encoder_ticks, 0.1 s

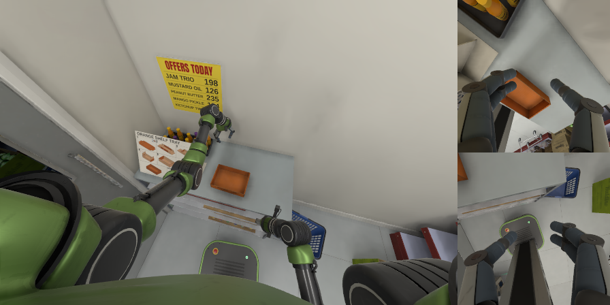R joints -13 -40 137 26 -74 111, 264 -158 161, 15 -15 -98, -24 -96 11, 53, tips 0 -36 145, 12 34 147, -12 34 147. L joints -2 38 61 34 -78 121, 721 138 218, 0 0 -100, 50 -86 0, 55, tips 0 36 145, 12 -36 147, -12 -36 147. Torso joints 812. Base. Camera 104 9 948, 57 9 -82, 16 -99 0
1899,1598,3607,2348,1202,3310,53,0,-36,145,12,34,147,-12,34,147,2027,2481,2747,2436,1161,3428,55,0,36,145,12,-36,147,-12,-36,147,812,0,0,2048

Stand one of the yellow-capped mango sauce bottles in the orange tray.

1907,1597,3607,2351,1200,3303,54,0,-36,145,12,34,147,-12,34,147,2025,2481,2748,2435,1162,3430,54,0,36,145,12,-36,147,-12,-36,147,812,7,53,2032
